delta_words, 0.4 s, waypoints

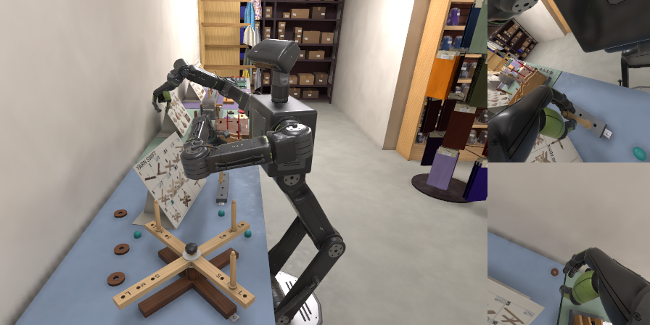R -380 398 1458, -1 100 -1, -98 -1 19, 22, tips 15 28 124, 24 65 125, 7 65 125, -10 40 66, -22 39 60. L -92 573 1255, -1 100 -1, -51 -1 -86, 8, tips 15 -36 124, 23 -59 125, 6 -59 125, -10 -41 57, -21 -41 52. Base. Camera 772, 1 42 91, 100 -1 0

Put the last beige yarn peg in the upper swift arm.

R near 2 open 1t500500500i500501500m500500500r500500500l500501500 L left 30 up 40 near 90 ccw 11 tipright 1 close 8t501491497i499505498m500505498r500498499l500499499 B500500500
